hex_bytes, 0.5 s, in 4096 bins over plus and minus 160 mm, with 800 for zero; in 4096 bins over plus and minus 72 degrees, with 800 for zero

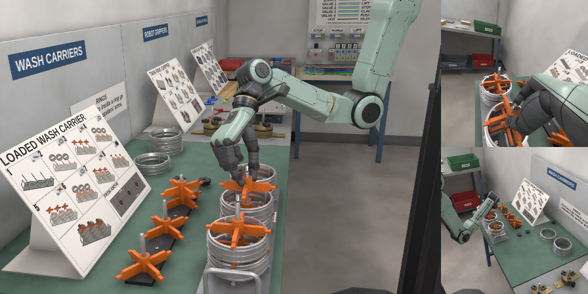R 49 390 850, 23 94 -26, -77 1 -64, 9, tips 20 35 149, 21 72 150, 8 54 75, -13 52 67. Base. Camera 543, -1 35 94, 100 2 0

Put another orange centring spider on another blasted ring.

79E80B913800800800FFF800800800800800800800800800800800800800800800
